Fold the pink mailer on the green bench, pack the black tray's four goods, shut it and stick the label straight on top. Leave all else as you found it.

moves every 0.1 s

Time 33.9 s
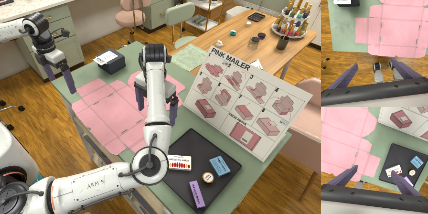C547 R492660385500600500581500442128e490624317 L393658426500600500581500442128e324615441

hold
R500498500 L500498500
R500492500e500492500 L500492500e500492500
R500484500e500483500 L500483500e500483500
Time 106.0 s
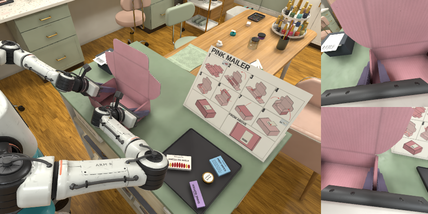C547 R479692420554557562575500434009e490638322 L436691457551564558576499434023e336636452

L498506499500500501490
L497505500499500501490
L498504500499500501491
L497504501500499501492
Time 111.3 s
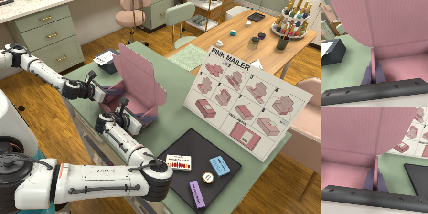C547 R488691412560554559570500428009e492637314 L447691453560555558569500428010e342638450

L499504501
L500504500
hold
R499502499501500499500
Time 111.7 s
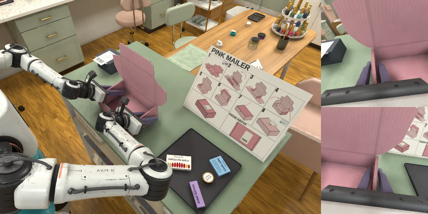C547 R488692412560556558570500428027e492637314 L447691454559556558570500428027e343638450

hold
R500503500
R500503500
hold
hold
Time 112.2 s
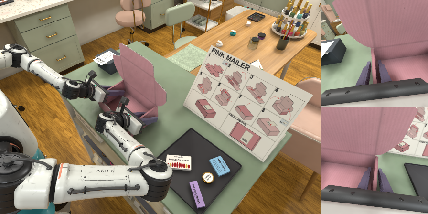C547 R488692412559556558570500428027e492637314 L447691454559556558570500428027e343638450

R496488496490500506500 L494488495493498509500e502495502
R491473491480500514500e507474510 L488473490486497520500e513481504
R488461490476500518500 L486463485482497525500e524467505
R486461487474499519500 L484462483481497527500e530460503
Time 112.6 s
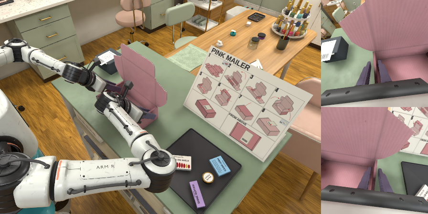C547 R485682408548577542570495429027e494627318 L443682450542577548572505431027e348630452

R491471487480499515500 L484471489485498521500e520467502
R499486488489499509500 L485486498491499512500e505482502
R503502492495500504500 L490503502496499505500
R502513496 L496513502
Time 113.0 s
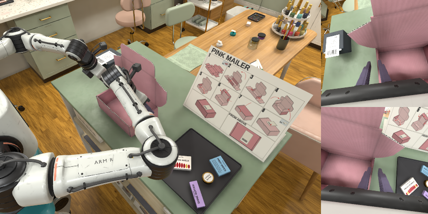C547 R484675404535590525572491431027e495620320 L437675448524590536572509431027e352622453

R500517499 L499518500
R500517500 L499518500
R500518499 L499519501
R501518499 L498519501
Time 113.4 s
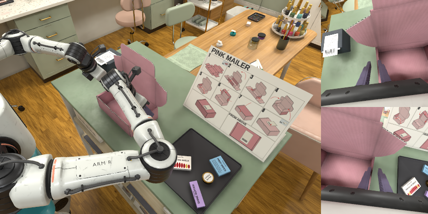C547 R483677403536589527572492431026e495622320 L437677448526589537572508431027e351624452

hold
hold
R506503490497504504506 L494505504497500505500
R514491479497511507522 L488493509495501506505
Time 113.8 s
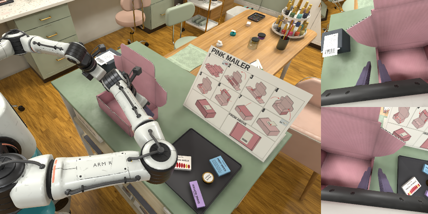C547 R484677402534590526570494429028e495622318 L437677448525590535572507431028e351623453

R528491460498521510500 L479485516493501507500
R534496446500530513523 L472480519490501507509
R538503439499534514500 L467484523488500508500
R540506439498535513515e500493452 L464489526487500509504e476487506
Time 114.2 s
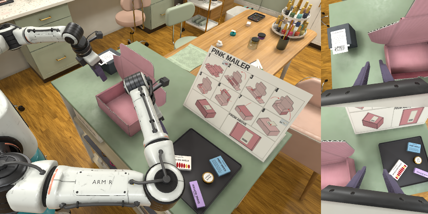C547 R498675381524596512537503407065e498621300 L425670456515596522571505429036e342619455

R540506439496536511500 L462490528486501510500
R536504443496533509500 L463489526486501509500
R522503465497520506500 L478493515491500505500
R508501488498507502500
